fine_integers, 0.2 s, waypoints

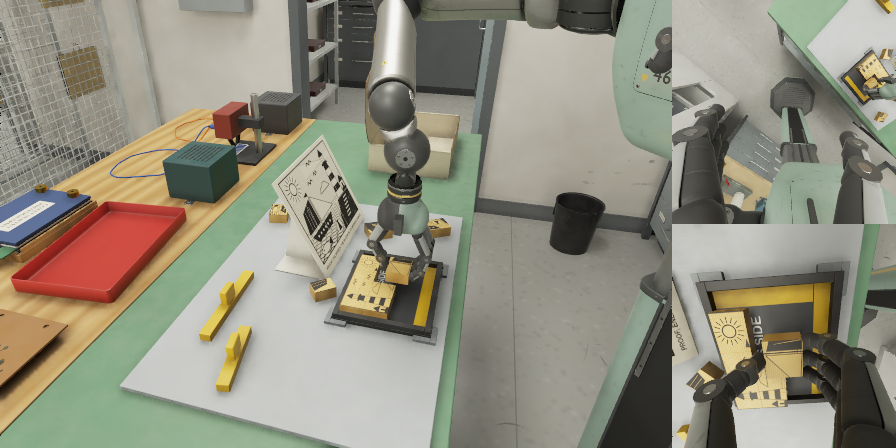R 333 -312 71, -2 -1 -100, -78 62 1, 39, tips 0 -29 145, 23 28 147, 0 28 147, -23 27 146. L 312 126 523, 0 0 -100, 0 -100 0, 126, tips 0 76 145, 23 -74 147, 0 -74 147, -23 -74 147. Base. Camera 728 335 611, -32 -79 -52, -92 38 -1
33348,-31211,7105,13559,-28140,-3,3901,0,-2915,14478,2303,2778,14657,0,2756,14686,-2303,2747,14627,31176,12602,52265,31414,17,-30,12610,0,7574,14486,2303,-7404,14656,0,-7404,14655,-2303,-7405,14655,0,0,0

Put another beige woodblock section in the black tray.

33326,-31206,5618,13530,-28109,-59,2372,0,-2315,14278,2303,2478,14557,0,2456,14586,-2303,2447,14527,31181,12612,52266,31406,18,-17,12610,0,7574,14486,2303,-7404,14655,0,-7404,14655,-2303,-7405,14655,10,2,-2
